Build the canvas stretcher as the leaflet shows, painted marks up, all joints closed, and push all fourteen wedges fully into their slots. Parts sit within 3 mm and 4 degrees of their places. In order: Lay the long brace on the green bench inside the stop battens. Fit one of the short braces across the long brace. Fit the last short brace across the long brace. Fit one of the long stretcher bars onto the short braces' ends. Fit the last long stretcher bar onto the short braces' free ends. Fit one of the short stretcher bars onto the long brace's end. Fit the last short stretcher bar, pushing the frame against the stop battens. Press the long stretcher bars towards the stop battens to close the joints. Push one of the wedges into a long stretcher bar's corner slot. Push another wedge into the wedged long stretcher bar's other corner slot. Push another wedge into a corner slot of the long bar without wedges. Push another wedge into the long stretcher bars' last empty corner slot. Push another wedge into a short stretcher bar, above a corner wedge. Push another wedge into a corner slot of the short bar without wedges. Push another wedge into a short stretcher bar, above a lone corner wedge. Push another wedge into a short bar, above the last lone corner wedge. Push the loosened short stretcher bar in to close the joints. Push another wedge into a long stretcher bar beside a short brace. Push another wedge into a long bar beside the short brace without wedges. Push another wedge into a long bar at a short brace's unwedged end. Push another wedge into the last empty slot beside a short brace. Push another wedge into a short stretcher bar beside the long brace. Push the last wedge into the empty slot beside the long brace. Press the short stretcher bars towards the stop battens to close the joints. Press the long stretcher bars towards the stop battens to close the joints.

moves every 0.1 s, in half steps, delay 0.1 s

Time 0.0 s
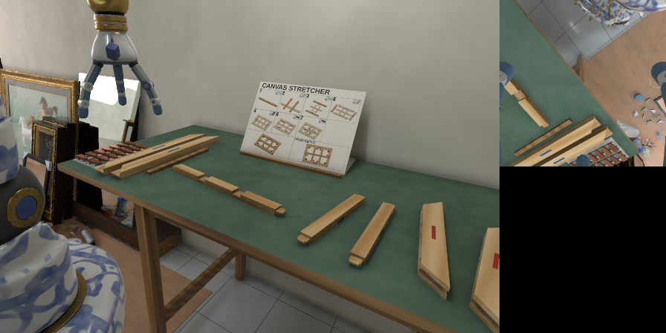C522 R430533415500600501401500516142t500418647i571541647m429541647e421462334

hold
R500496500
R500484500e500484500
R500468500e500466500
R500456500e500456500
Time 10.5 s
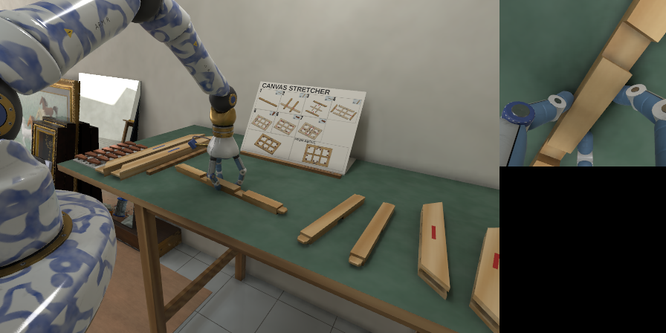C522 R483596452500600501564500576048t500482649i532523647m468523648e447480401

Rt500518489i493481496m509480496
Rt500516490i491480495m509479495
hold
hold
R500470500
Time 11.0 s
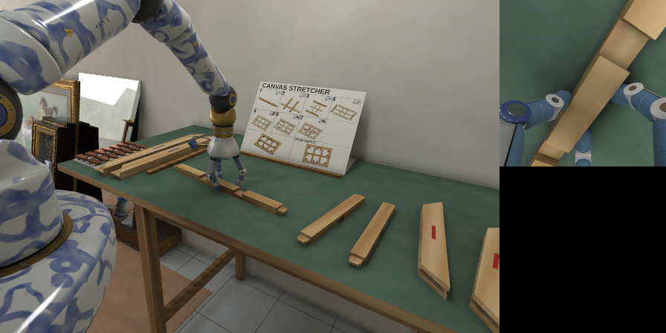C522 R483596452500600501564499577047t500478648i532518647m468519647e447480401

R501440499e486466485
R513424499500498500500
R531428498499496501500
R561454497499492501500
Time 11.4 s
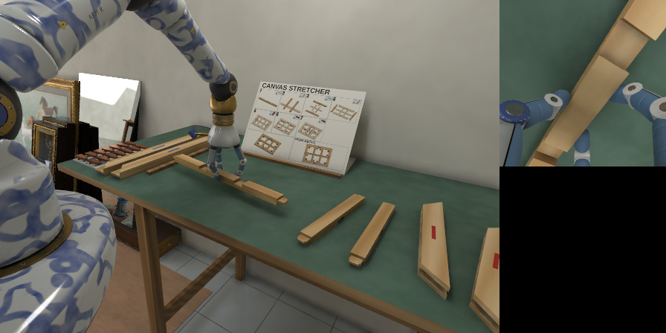C522 R484584452500600501563499577047t500478648i531518647m468517647e446473398

R585482497499488501500
R591502497500486500500
R582512497500488500500
R555530497500492500500
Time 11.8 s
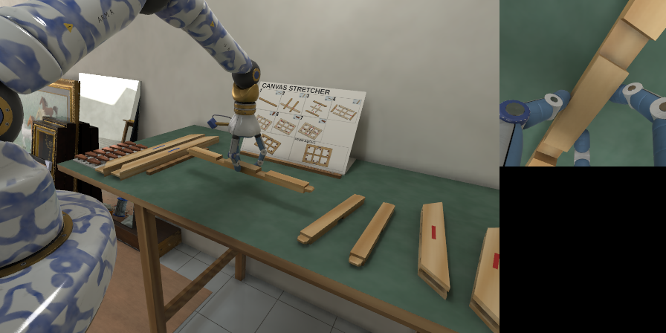C522 R500580452499600500557500582047t500478648i531518647m468517647e455478397

R528544498
R508532500501498499500
hold
hold
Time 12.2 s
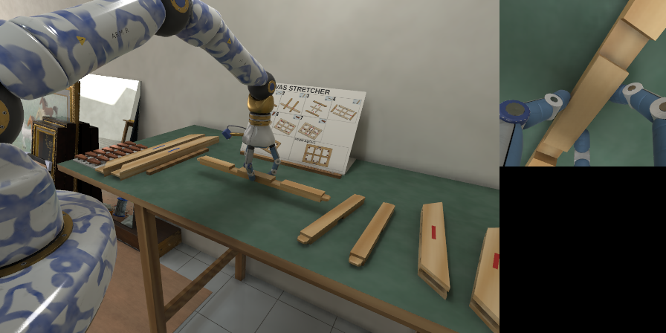C522 R508587452499600500554501584047t500478648i531518646m468517647e461486398

R500498500
R501502501
R504516504499498499500
R507530507496498498500
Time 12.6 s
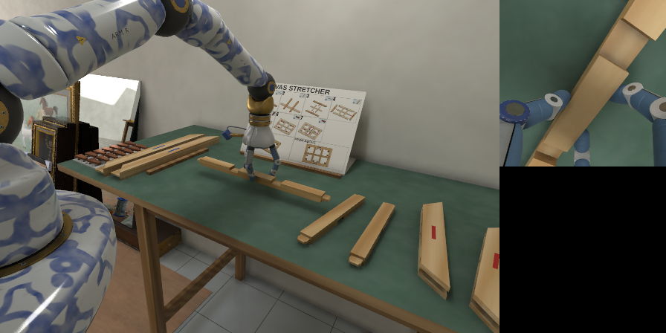C522 R508588452500600500554500584047t500478648i531518646m468517647e461486398

R505534506499498499500
R503530503
R500520500
R499512499
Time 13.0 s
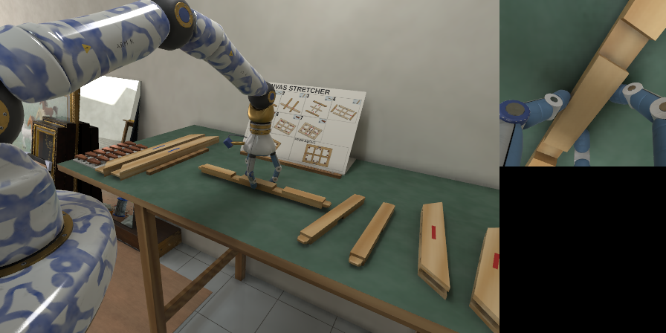C522 R509595453501600499553501585047t500478648i531518646m468517647e462492400

R500506500
R500502500
hold
hold
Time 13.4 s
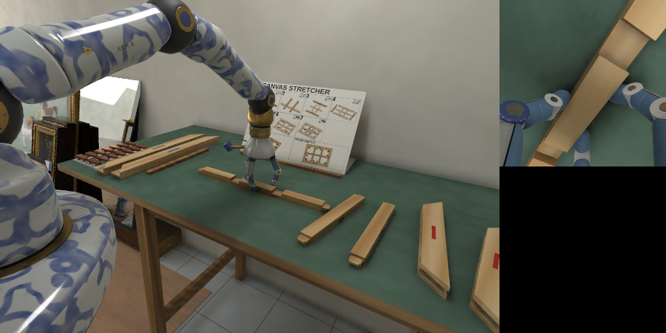C522 R509596453501600499553500585047t500478648i531518646m468517647e462493400

Rt500487499i508505500m492505500
Rt500490497i512507500m488507500
Rt500492496i513508500m487508500
Rt500489499i506504500m495504500
Rt500495501i498499500m502499499
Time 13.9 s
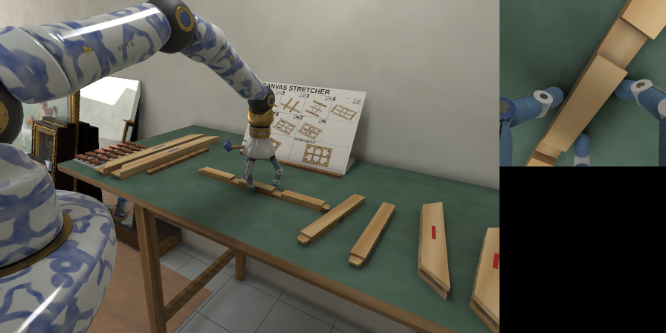C522 R509596453501600499553500585068t500468645i541523647m459523647e462493400

Rt500499502i495497500m505498499
Rt500503501
Rm503499500
Rt500502500
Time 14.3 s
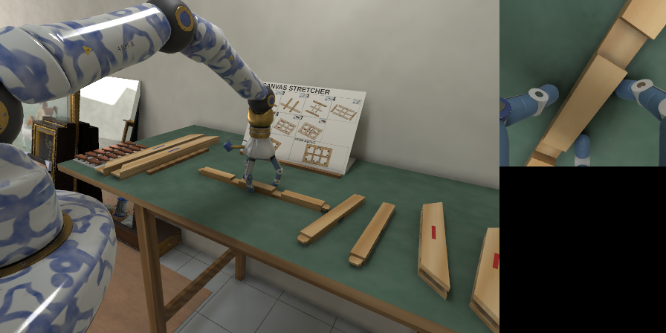C522 R509596453501600499553500585066t500465646i538522647m461522646e462493400

hold
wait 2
R501468499
R504436493499496501500
R522434471499482501500
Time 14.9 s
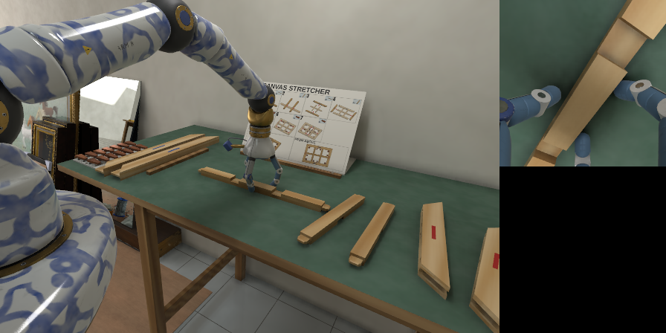C522 R509592453501600499553500585064t500466646i538522647m463521647e462488399

R544454445500466500500
R566476418500450500500
R579490403499440501500
R584498396500434503500
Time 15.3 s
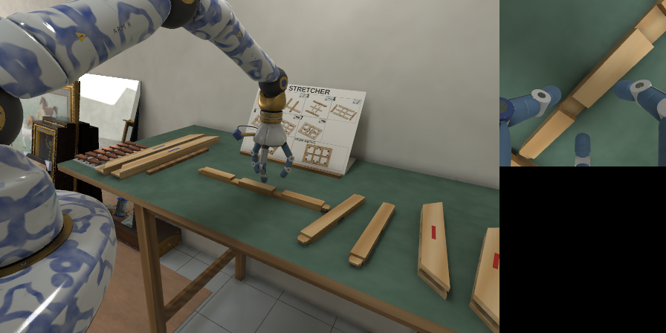C522 R518583442501600500531500595064t500466646i538522647m463522647e466481392

R585500395500432503500
R585500392499434501500
R585500392500434500500
R585500395500434500500
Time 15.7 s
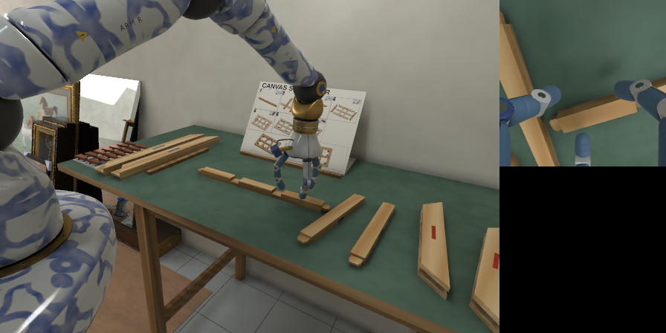C522 R539583417500600500476500597064t500466646i538522647m463522647e482479374

R584500396500434500500
R576500406499440501500
R567500417500446500500
R557506427500454500500
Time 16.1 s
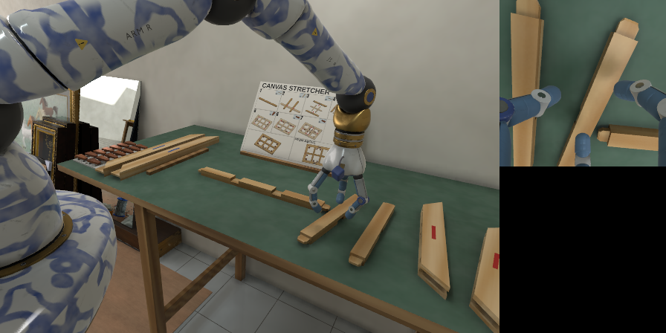C522 R556583395500600500435500576064t500466646i538522647m463522647e493484361

R547510442500464500500
R526508467500478500500
hold
R500498500
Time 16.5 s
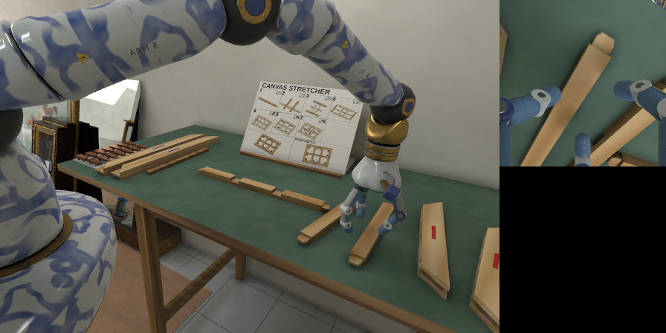C522 R564585385500600500420500560064t500466646i538522647m463522647e496488356

hold
R501502501
R505514506
R508528512
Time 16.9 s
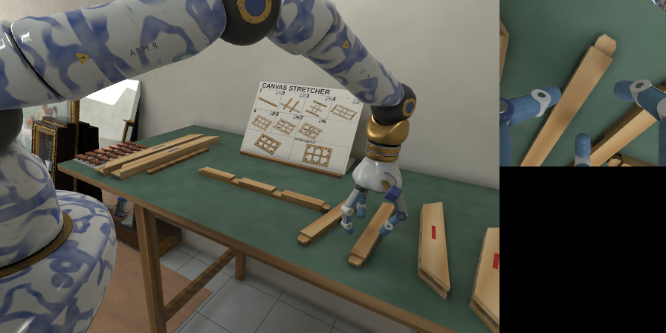C522 R564585385500600500420500559064t500466646i538522647m463522647e496488356

R507538510
R503536503
R500530500
R500524500
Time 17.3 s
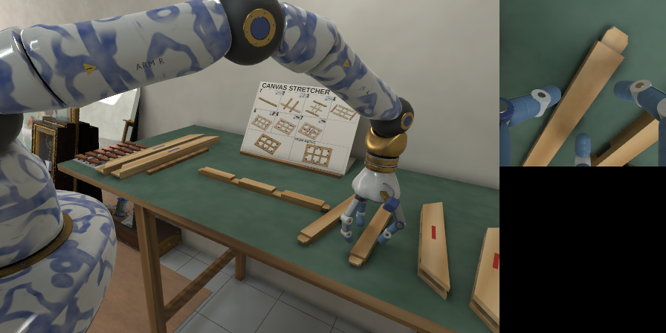C522 R566593387500600500420500560064t500466646i538522647m463522647e498495357

R500516500
R500508500
hold
hold
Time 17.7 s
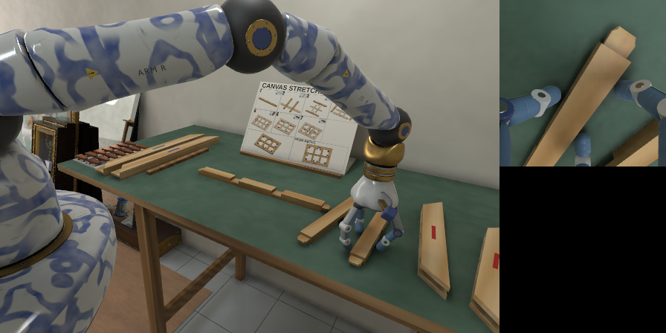C522 R566596387500600500420500560064t500466646i538522647m463522647e499497357

R500500500
hold
Rt500510500i493496500m506496500
Rt500513501
Rt500514500
Rt500512500
